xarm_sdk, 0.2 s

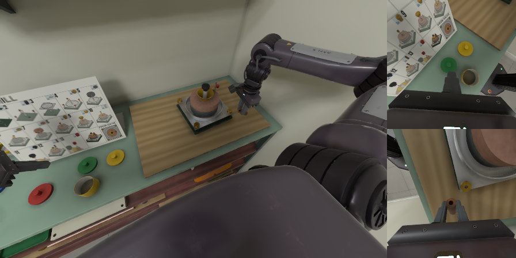R 409 -455 964, 0 -1 -100, 99 -17 0, 21. L 482 340 1017, 25 -43 -87, -87 -50 0, 0. Base. Head -27 54. Camera 119 -33 1437, 51 -27 -82, -46 -89 0
right.set_servo_cartesian([409.4, -455.2, 963.8, 179.9, 0.8, 80.1])
right.set_gripper_position(166)
left.set_servo_cartesian([481.9, 340.4, 1017.1, -179.7, -30.0, -60.0])
left.set_gripper_position(0)
base.move(0.0, 0.0, 0.0)
head.move(-27.3, 54.5)

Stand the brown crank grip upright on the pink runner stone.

right.set_servo_cartesian([424.5, -464.1, 987.0, 179.8, -5.9, 74.6])
right.set_gripper_position(0)
left.set_servo_cartesian([481.8, 340.3, 1016.8, -179.7, -30.0, -60.0])
